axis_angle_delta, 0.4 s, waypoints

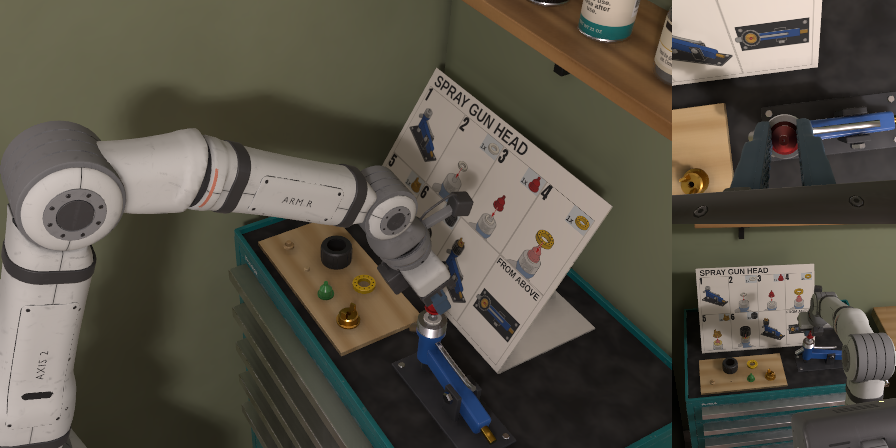R 599 -156 155, 42 -12 -90, -27 -96 0, 19. Camera -67 -661 980, 52 56 -65, 73 -68 1

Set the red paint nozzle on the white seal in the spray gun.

position: -0.1 0.1 -1.6; gripper: 1.3
